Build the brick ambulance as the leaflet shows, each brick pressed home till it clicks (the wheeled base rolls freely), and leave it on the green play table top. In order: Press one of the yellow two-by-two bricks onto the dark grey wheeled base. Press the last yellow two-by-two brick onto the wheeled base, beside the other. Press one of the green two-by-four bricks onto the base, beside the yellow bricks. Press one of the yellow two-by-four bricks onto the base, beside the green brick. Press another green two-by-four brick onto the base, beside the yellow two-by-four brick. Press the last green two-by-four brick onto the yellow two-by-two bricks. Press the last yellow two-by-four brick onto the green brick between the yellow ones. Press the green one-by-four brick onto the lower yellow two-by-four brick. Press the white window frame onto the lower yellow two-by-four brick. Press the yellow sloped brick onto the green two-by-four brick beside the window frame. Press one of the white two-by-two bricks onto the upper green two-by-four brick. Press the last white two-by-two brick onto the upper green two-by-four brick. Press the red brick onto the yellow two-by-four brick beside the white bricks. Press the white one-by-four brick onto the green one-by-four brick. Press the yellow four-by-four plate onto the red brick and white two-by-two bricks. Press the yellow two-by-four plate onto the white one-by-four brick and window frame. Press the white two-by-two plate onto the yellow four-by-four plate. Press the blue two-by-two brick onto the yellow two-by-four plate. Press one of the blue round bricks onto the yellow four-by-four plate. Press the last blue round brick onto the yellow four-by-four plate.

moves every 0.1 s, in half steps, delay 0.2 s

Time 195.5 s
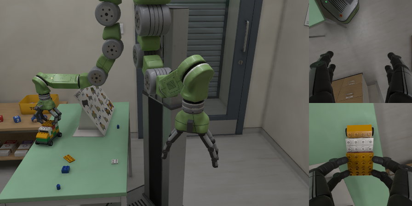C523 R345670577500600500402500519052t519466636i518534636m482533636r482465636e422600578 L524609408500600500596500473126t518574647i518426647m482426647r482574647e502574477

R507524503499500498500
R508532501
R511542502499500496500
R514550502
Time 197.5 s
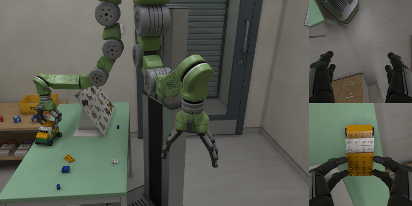C523 R345671577499600500402499519059t519462638i518537639m482537639r482461639e423600578 L524609408500600500596500473126t518574647i518426647m482426647r482574647e502573476

R501474502t500499502i500501501m500501501r500500501
R503454500500496500500t500503497i500496496m500496496r500504496
R503446493500484500500t500506496i500495500m500495500r500504500
R506452484500468500500t500510495i500489500m500489500r500510500
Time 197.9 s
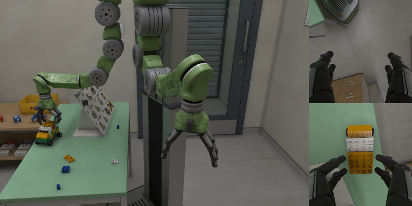C523 R346667577499600499402499519069t519458644i518544646m482544646r482457645e423600578 L524609408500600500596500473126t518574647i518426647m482426647r482574647e502573476

R516470467500452497500t499500500i500499500m500499500r500501500
R526484450500438497500t500502501i500492497m500492497r500508497
R534496441500432500500t500506500i500486495m500486495r500514495
R536504440500430500500t500512498i500481495m500481495r500519495
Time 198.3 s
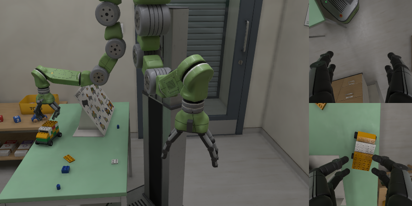C523 R348659571500600500400499492056t518464640i518536644m482536644r482464644e424599578 L524609408500600500596500473126t518574647i518426647m482426647r482574647e502573477

R539512441499430498500i500486496m500486496r500514496
R539512441499430498500t500491503i500512501m500512501r500488501
R539516441499430498500t500494500i500509499m500509499r500491500
R540518442499428498500t500496496i500507491m500507491r500492493
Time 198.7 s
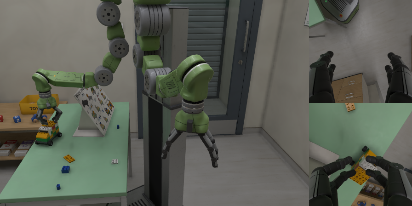C523 R355660558500600500417500444028t518475639i518519639m482519639r482481638e430599576 L524609408500600500596500473126t518574647i518426647m482426647r482574647e502574477

R541522444499428498500t500499492i500505493m500505493r500494493
R539522445498430501500t500495500i500511503m500511503r500489503
R539524445498430501500t500494504r500490506
R541526447497430500500t500495504m500506505
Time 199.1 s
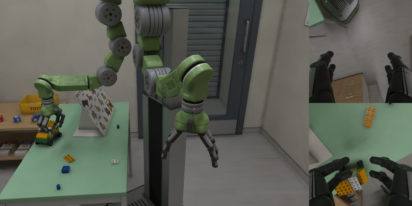C523 R363664546501600501457501410046t518467635i518530633m482530633r482469634e434599576 L524609408500600500596500473126t518574647i518426647m482426647r482574647e502574477

R542528448499430498500
R541530451499430498500t500497501
R541532451500430500500t500499500
R541532451498430501500
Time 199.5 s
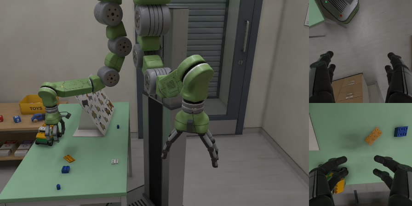C523 R372670534501600501507501400062t518461640i518539640m482539640r482461640e436600575 L524609408500600500596500473126t518574647i518426647m482426647r482574647e502574477

R542534455497432500500
R538532461497436500500
R531526471499450498500
R522520482500466500500
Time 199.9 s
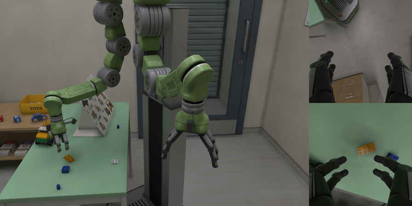C523 R380677524500600501555501416062t518461640i518539640m482539640r482461640e436600574 L524609408500600500596500473126t518574647i518426647m482426647r482574647e502574477

R511510492498482501500
hold
hold
hold
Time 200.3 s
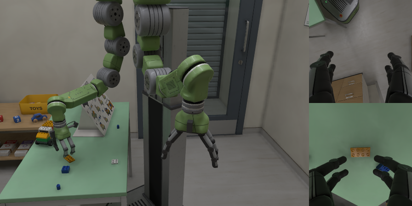C523 R384681520500600501572501431062t518461640i518539640m482539640r482461640e436601574 L524609408500600500596500473126t518574647i518426647m482426647r482574647e502574477

R500500503
R500506503
R500532503499500498500e491496491
R500558500e486498488
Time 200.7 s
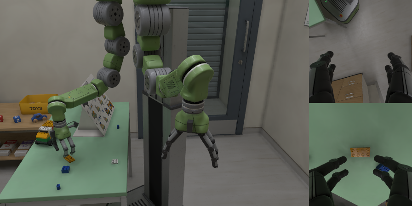C523 R384681520500600501572501430062t518461640i518539640m482539640r482461640e436601574 L524609408500600500596500473126t518574647i518426647m482426647r482574647e502574477

R501558502e489502488
R501540502e494506495
R501524502e497502495
R501516502t500502498i500497496m500497496r500503496
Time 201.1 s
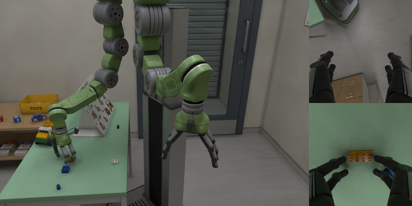C523 R384691520501600501572500431062t518461640i518539640m482539640r482461640e434601571 L524609408500600500596500473126t518574647i518426647m482426647r482574647e502574477

R501508502t500507493i500492491m500492491r500509491
R501508504t500512491i500488491m500488491r500512491
R500506503t500506498i500501502m500489495r500511495
Rt500499504i500498501m500501501r500498501
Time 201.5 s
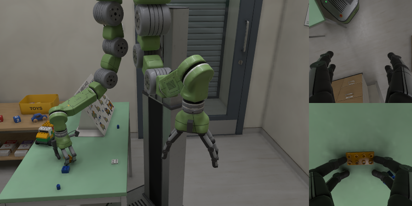C523 R384694520500600500572500430056t518463636i518536635m482533634r482467634e433601571 L524609408500600500596500473126t518574647i518426647m482426647r482574647e502574477

R501506502t500499505i500494500m500501502r500499502
Rt500500503i500492498m500501501r500499501
Rt500504501i500489494m500494496r500506496
Rt500506496m500495496
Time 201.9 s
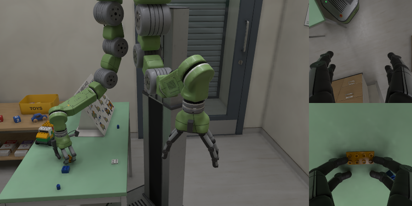C523 R384693520500600501572500430053t518465636i518535634m482529633r482470633e433601570 L524609408500600500596500473126t518574647i518426647m482426647r482574647e502574477

hold
Ri500490496r500501499
hold
hold
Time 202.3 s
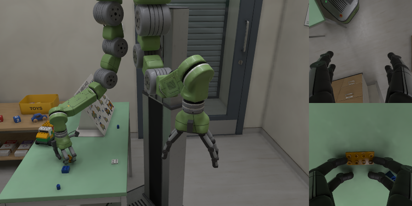C523 R384694520500600501572501430054t518464633i518535632m482524629r482476629e433601570 L524609408500600500596500473126t518574647i518426647m482426647r482574647e502574477

R501504504
hold
R501500504
R501494504
R499476506498498501500
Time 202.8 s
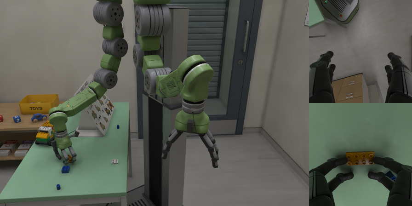C523 R384694520500600500572500430054t518464633i518535632m482524629r482476629e433601570 L524609408500600500596500473126t518574647i518426647m482426647r482574647e502574477

R493456507498494501500
R474440526500486500500t500508498i500488497m500498500r500501500
R454430545500476500500
R434428562500470500500
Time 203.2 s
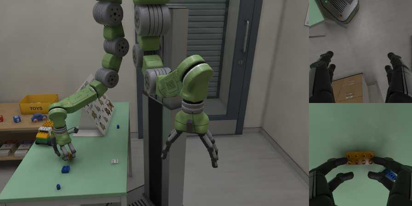C523 R383688521500600500574500433054t518464634i518535632m482524629r482476629e435601572 L524609408500600500596500473126t518574647i518426647m482426647r482574647e502574477

R422430573502466499500
R415440580502464499500
R414452586502464499500
R409466589503466500500
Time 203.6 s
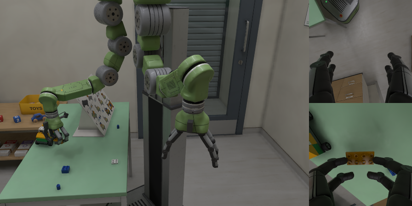C523 R369673534500600499587500451054t518464634i518535632m482522629r482477629e434598574 L524609408500600500596500473126t518574647i518426647m482426647r482574647e502573477

R407478586503466500500
R412494580503470500500
R424504566501478502500
R455510540501488502500
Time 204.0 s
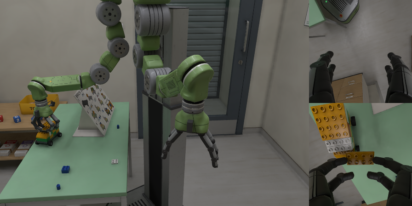C523 R350667552501600499596499474054t518464634i518535632m482522629r482477629e425596573 L524609408500600500596500473126t518574647i518426647m482426647r482574647e502573477

R483510514
R500506503
hold
hold
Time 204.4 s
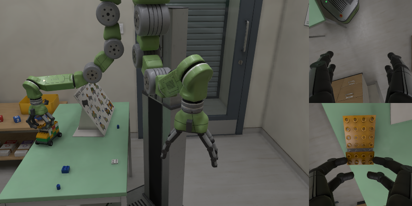C523 R342669559501600500598499481054t518464634i518535632m482522629r482477629e416594574 L524609408500600500596500473126t518574647i518426647m482426647r482574647e502573477

hold
hold
hold
hold
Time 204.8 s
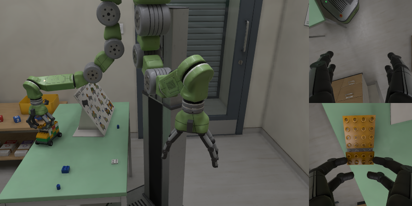C523 R342669558500600500598500481054t518464634i518535632m482522629r482477629e416594574 L524609408500600500596500473126t518574647i518426647m482426647r482574647e502574477

R500500503
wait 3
R503500505t500511496i500485495m500497498r500504498
R505502511501500502500t500512496i500484495m500496498r500505498
R507502510i500483495m500496498
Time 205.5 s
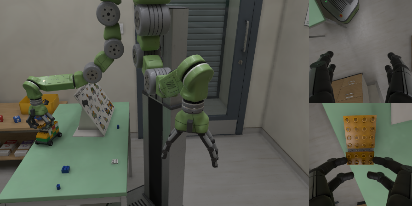C523 R342669559500600500598500481054t518464634i518535632m482522629r482477629e416594574 L524609408500600500596500473126t518574647i518426647m482426647r482574647e502574477

R508504504
R506504501
R503506500
R498504501
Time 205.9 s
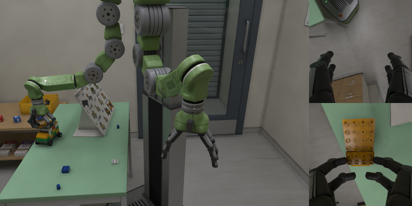C523 R343670560499600501598501481054t518464634i518535632m482518627r482481627e418595574 L524609408500600500596500473126t518574647i518426647m482426647r482574647e502574477

R497502502
R496502505
R495502503500500500500
R495502503
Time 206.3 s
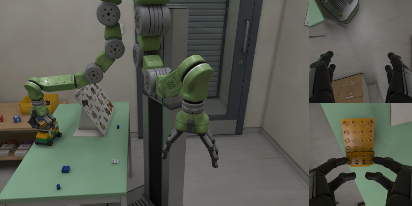C523 R343670560499600501598501481054t518465633i518535632m482518627r482482627e417595574 L524609408500600500596500473126t518574647i518426647m482426647r482574647e502574477

hold
R498502504
R501504502
R504512502500500500500
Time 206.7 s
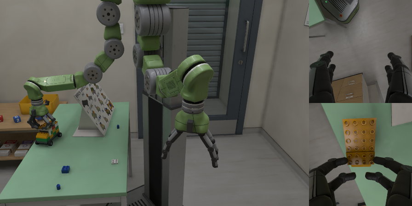C523 R342671560500600501598501481054t518465633i518535632m482518627r482482627e417595574 L524609408500600500596500473126t518574647i518426647m482426647r482574647e502574477

R507520503
R508528504
R510534503500500497500
R510536503
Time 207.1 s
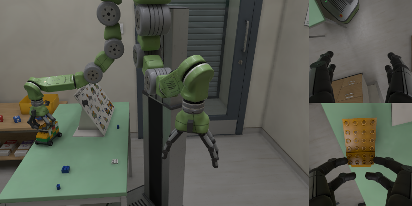C523 R342671560499600502598501481054t518465633i518536632m482518627r482482627e417595574 L524609408500600500596500473126t518574647i518426647m482426647r482574647e502574477

R511538505
R512538506
hold
Rt500508501i500487500m500505502r500496502
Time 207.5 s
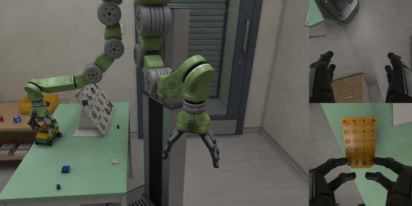C523 R342673560499600503598502481055t518464631i518535629m482518627r482482627e416595573 L525609408500600500596500473126t518574647i518426647m482426647r482574647e502574477

Rt500507501i500489500m500507502r500494502
hold
hold
R510526503
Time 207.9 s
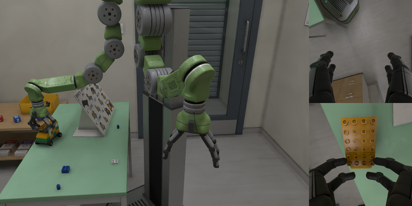C523 R342673560499600503598502481055t518464630i518535628m482521628r482479628e416595574 L525609408500600500596500473126t518574647i518426647m482426647r482574647e502574477

R507518503498500497500t500505501i500492501
R504510502499500498500t500502500i500497500m500499500
R501502502500500500500t500500501i500500501m500499500
R500500500t500499501i500501502m500501500r500499500
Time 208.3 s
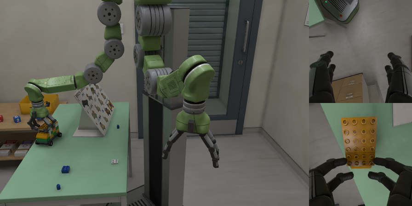C523 R342673560499600503598502481055t518464631i518535628m482525629r482476629e416595574 L524609408500600500596500473126t518574647i518426647m482426647r482574647e502574477

Rt500497503i500502503m500503500r500498500
Rt500497503i500503505m500504500r500497500
R504500502t500495507i500506510m500508505r500492504
Rt500494513i500511519m500514515r500485515
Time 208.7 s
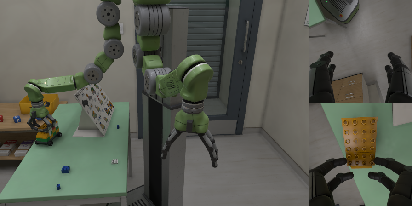C523 R342672560499600503598502481057t518463632i518536629m482525629r482475629e417595574 L524609408500600500596500473126t518574647i518426647m482426647r482574647e502574476

R504502502t500497510i500511519r500487514
R507500503t500499505i500508515m500508509r500491509
R508500504i500508509m500503503
R496466501i500497498
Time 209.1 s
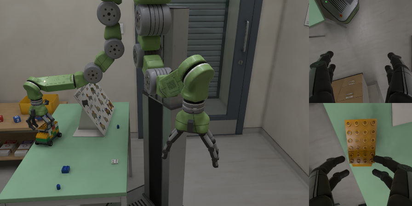C523 R341669560499600503598502480066t518456644i518539642m482539641r482461641e416594573 L524609408500600500596500473126t518574647i518426647m482426647r482574647e502573477

R500458503t500502498i500496494
R503470500t500501499
hold
R501498502
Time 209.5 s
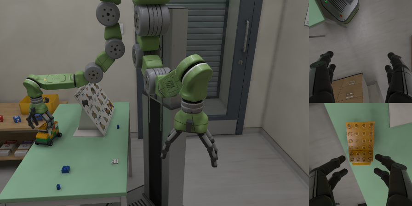C523 R342666560499600503598502481069t518457644i518542647m482542644r482458644e418594574 L523609408501600500596499473126t518574647i518426647m482426647r482574647e502573477

hold
R502500499t500503496i500497496m500497496r500503496
R516498484500506500500t500507492i500492489m500492489r500508489
R534498466500516500500t500512487i500488487m500488487r500512487
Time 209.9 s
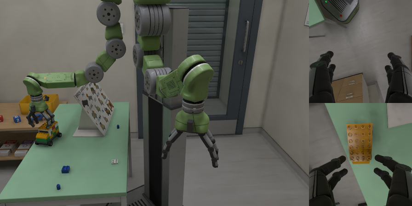C523 R342664560499600503598502481068t518458644i518542644m482542644r482458644e418594574 L524609408500600500596500473126t518574647i518426647m482426647r482574647e502573477

R559498445500526500500t500509494i500499500m500499500r500501500
R579500429497534500500t500502501i500496502m500496502r500504502
R591506425497538500500t500495503i500497497m500497497r500503497
R597510426499540498500t500497498i500498494m500498494r500502494
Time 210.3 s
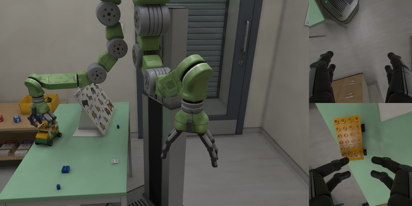C523 R349664553499600503596502470046t518469633i518532634m482532634r482468633e423595573 L524609408500600500596500473126t518574647i518426647m482426647r482574647e502573477

R601510428499540498500t500502494i500500495m500500495r500500495
R604510433497540500500t500505495i500499498m500499498r500500498
R609512442496540498500
R613514449496540498500t500499501m500498499
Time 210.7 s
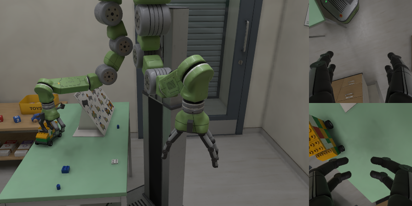C523 R369665537499600503583502445047t518467633i518531631m482531632r482470631e435597575 L524609408500600500596500473126t518574647i518426647m482426647r482574647e502574477

R616514456497540500500t500502500i500493498m500493498r500507498
R618516465497540500500t500501500i500500501m500500501r500501501
R618520470496540498500i500501501m500501501r500499501
R618524472496540498500i500503501m500503501r500497501
